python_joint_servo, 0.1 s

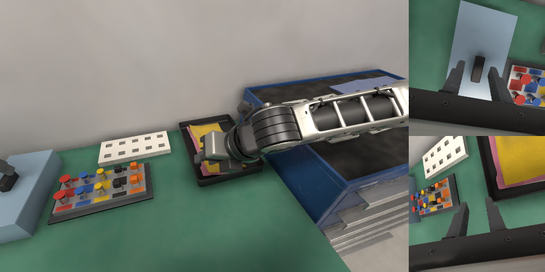R joints 93 62 -105 138 47 -55 -80, 411 -139 130, 56 32 -76, -5 -91 -42, 29. L joints 110 54 -124 87 -86 55 26, 556 337 116, 34 -3 -94, -9 -100 0, 41. Torso joints 402. Base. Head -20 40. Camera 120 -29 465, 72 -26 -64, -34 -94 0
right.servo_j([1.630, 1.084, -1.838, 2.401, 0.828, -0.966, -1.393])
right.gripper.move(0.029)
left.servo_j([1.917, 0.947, -2.158, 1.519, -1.506, 0.968, 0.457])
left.gripper.move(0.041)
torso.move(0.402)
base.move(0.000, 0.000, 0.000)
head.move(-0.350, 0.698)

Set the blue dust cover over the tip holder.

left.servo_j([1.876, 0.935, -2.164, 1.518, -1.529, 0.928, 0.480])
